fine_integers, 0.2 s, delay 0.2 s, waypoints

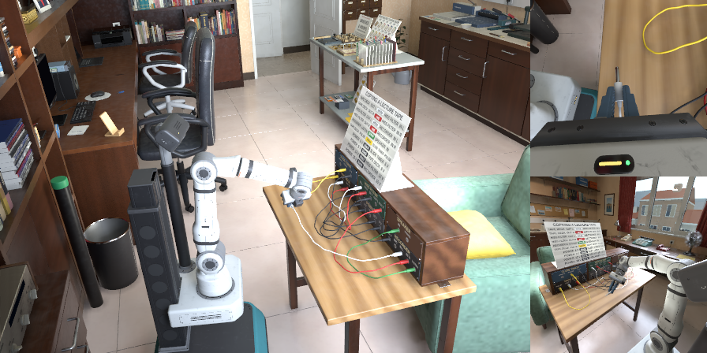R 408 129 827, -16 62 -77, 97 26 1, 12. Camera 257 -1567 1862, 3 88 -47, 100 -7 -7
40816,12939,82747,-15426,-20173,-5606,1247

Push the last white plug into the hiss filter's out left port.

44427,10111,84514,-18783,-17780,-6818,4
